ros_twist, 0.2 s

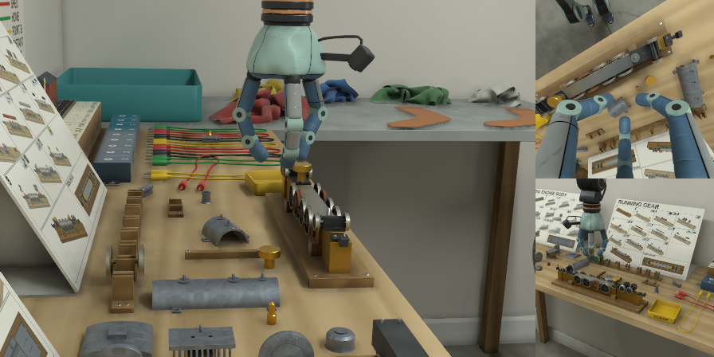R 419 161 124, 0 0 -100, 68 73 0, 37, tips 0 -26 146, 23 13 146, -23 13 147. Base. Camera 340 1053 304, 10 -97 -23, -99 -11 3

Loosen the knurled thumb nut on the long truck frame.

twist: {linear: {x: -0.020, y: -0.184, z: 0.001}, angular: {x: 0.01, y: -0.01, z: -1.55}}
gripper: {position: 0.037}
thumb: {thumb_x: 0.000, thumb_y: 0.000, thumb_z: 0.000}
index: {index_x: 0.000, index_y: 0.000, index_z: 0.000}
middle: {middle_x: 0.000, middle_y: 0.000, middle_z: 0.000}
cmd_vel: {linear: {x: 0.000, y: 0.000}, angular: {z: 0.00}}
